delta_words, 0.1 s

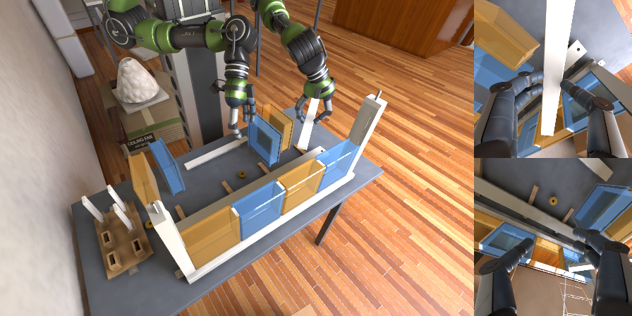R 5 455 536, 14 99 -6, 39 0 92, 61, tips 0 -40 145, 12 39 147, -12 39 146. L 231 516 638, -4 100 -3, 93 3 -35, 24, tips 0 20 144, 12 -22 146, -12 -22 146. Base. Camera 706, -2 74 67, 100 3 0

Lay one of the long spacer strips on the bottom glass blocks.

R down 1 near 1 tipaway 0 open 1t500500500i500500500m500500500 L left 21 up 17 near 65 cw 13 close 15t500488496i500510497m500511496 B500500500
